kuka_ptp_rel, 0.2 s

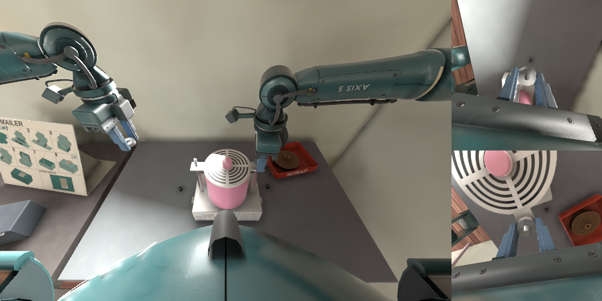R joints 109 33 -104 115 -77 82 -3, 379 -97 232, -1 -2 -100, 99 -13 -1, 30. L joints 118 59 -107 114 -73 92 135, 403 254 289, 0 0 -100, 99 -14 0, 28. Torso joints 428. Base. Head 0 46. Camera 109 -1 557, 70 0 -72, 0 -100 0

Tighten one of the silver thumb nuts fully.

R: PTP_REL {A1 1.28, A2 0.06, A3 -1.57, A4 0.25, A5 0.67, A6 -1.55, A7 25.21}
R: GRIP(0.8)
L: PTP_REL {A1 -0.03, A2 -0.07, A3 -0.01, A4 0.12, A5 -0.05, A6 -0.07, A7 0.18}
L: GRIP(1.4)
